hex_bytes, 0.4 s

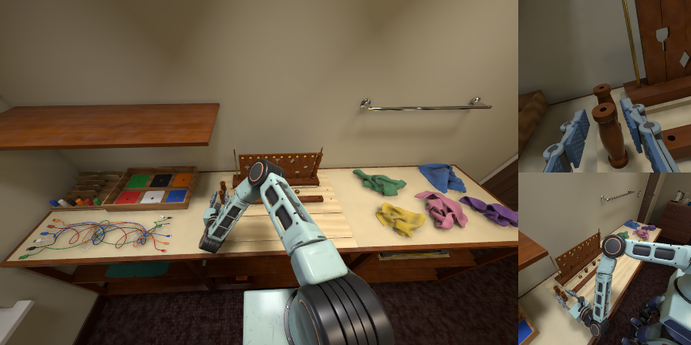R -198 716 555, -4 21 98, 100 0 4, 46. Base. Camera 813, 0 70 71, 100 0 0

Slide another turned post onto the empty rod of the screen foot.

800800800800800800DBB800800800
